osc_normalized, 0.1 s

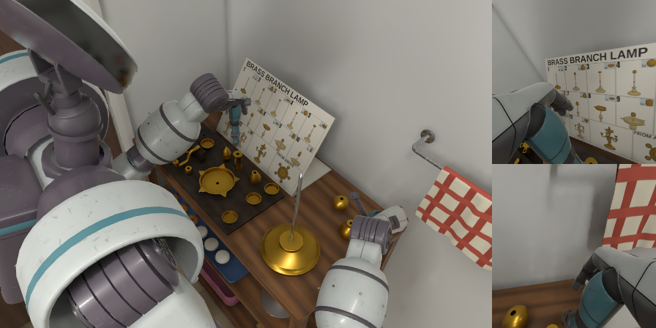R 725 -143 92, 19 50 -85, 95 -33 2, 24, tips 22 27 153, 22 89 155, 9 54 93. L 562 332 189, 14 -11 -98, -66 -75 -1, 119, tips 21 14 152, 30 -130 154, 6 -130 154. Base. Camera 13 -527 1117, 38 56 -74, 83 -55 0

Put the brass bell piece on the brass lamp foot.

[-0.037, 0.013, 0.018, 0.000, 0.000, 0.000, 0.59, 0.000, 0.000, 0.000, 0.000, 0.000, 0.000, 0.000, 0.000, 0.000, 0.000, 0.000, 0.000, 0.000, 0.000, 0.000, -1.00, 0.000, 0.000, 0.000, 0.000, 0.000, 0.000, 0.000, 0.000, 0.000, 0.000, 0.000, 0.000]
